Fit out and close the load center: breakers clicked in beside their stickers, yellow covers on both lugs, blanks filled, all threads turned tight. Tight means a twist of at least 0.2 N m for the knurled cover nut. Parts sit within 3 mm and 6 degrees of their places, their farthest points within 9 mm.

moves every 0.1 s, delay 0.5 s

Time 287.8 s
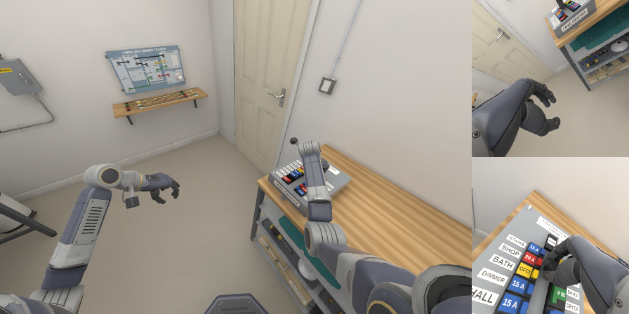C544 R595649376500600500588499547011t512533626i522557626m505560629r490540566l478539559e565621287 L437636330500600500425500433029t515475625i524431626m506431625r490459566l479461559e403621248 E497543

R501497498t503492498i502512499m501508497
R500492499i502504500
R500486499t501499500
R500477499m500499500
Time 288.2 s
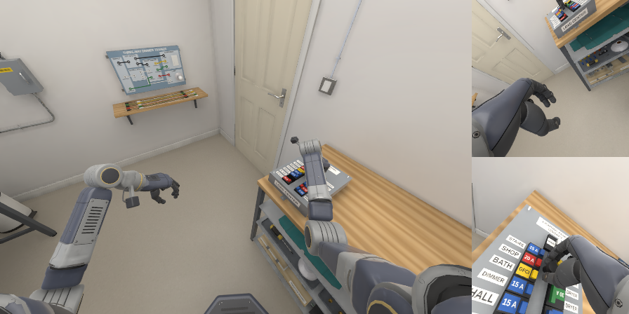C544 R595648376500600500588500547021t512528626i521563626m505566628r490540566l478539559e565620288 L437636330500600500425500433029t515475625i524431626m506431625r490459566l479461559e404621249 E497543

R500471499t500501500
R500480499
R500493499
hold
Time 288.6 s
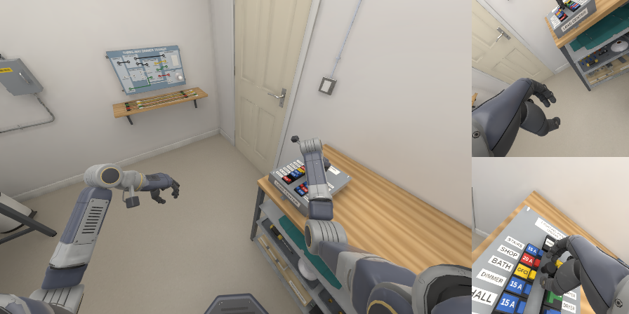C544 R595645376500600500588500547038t515520624i523573625m506573625r490540566l478539559e565620288 L437636330500600500425500433029t515475625i524431626m506431625r490459566l479461559e403621249 E497543

hold
hold
hold
hold
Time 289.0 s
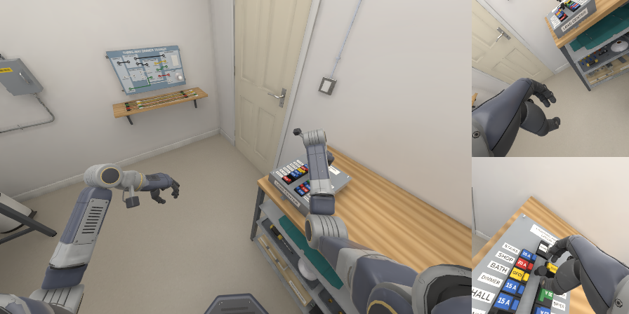C544 R595637376500600500588500547036t515521624i523573625m506573625r490540566l478539559e566617291 L437636331500600500425500433029t515475625i524431626m506431625r490459566l479461559e404621249 E497543

hold
R511499495500498500500
R524499491500495500500
R537499487500491500500
R545498484500489500500
R550498482500488500500
R550498482501488500500
R550498482501487500500e524499489
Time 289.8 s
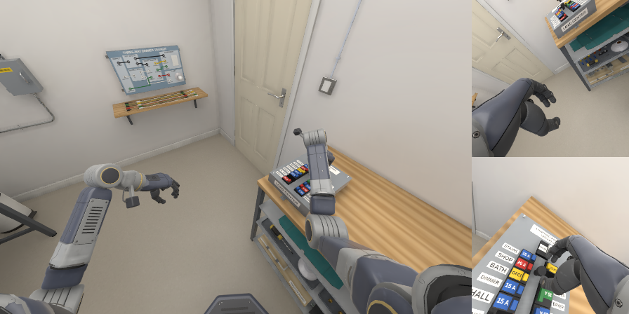C544 R598637375500600500587500549036t515521624i523573625m506573625r490540566l478539559e568618289 L437636330500600500425500433029t515475625i524431626m506431625r490459566l479461559e404621249 E497543

R550498482500487500500e526496491
R549498482500488500500
R546498483500489500500
R536498487500491499500
